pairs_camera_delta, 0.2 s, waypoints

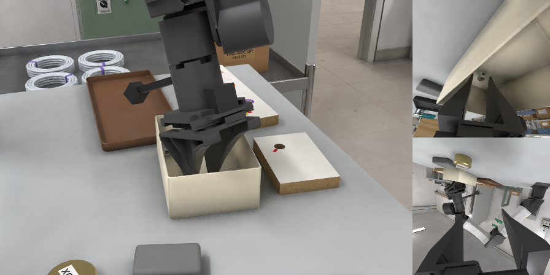R -235 84 342, 34 -22 91, -89 22 39, 75. L -7 47 613, 22 95 21, 80 -30 52, 30. Camera 363, -1 -87 -49

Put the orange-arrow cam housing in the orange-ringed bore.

R: position x=+0 y=+0 z=+0 | L: position x=+0 y=+1 z=+0 rotation rx=+0.1 ry=+1.4 rz=+0.6
